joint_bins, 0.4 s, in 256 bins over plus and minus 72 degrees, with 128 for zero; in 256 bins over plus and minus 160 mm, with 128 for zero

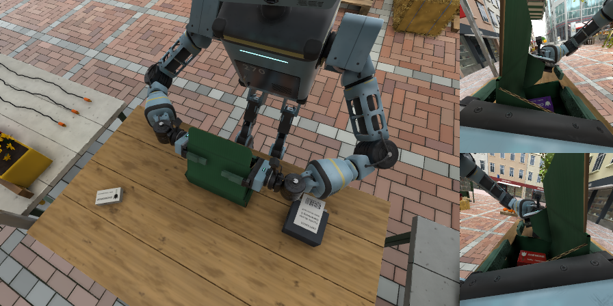R joints 65 42 -53 101 -39 45 -107, 477 -49 167, 0 100 0, 91 0 41, 110. L joints 69 41 -57 99 -37 43 -110, 487 36 166, 1 -100 0, -91 -1 -42, 110. Torso joints 416. Base. Camera 768 209 828, -41 -26 -87, -44 89 -6

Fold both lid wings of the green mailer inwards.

120 128 132 131 124 129 110 255 128 137 123 138 112 115 126 255 128 128 128 128
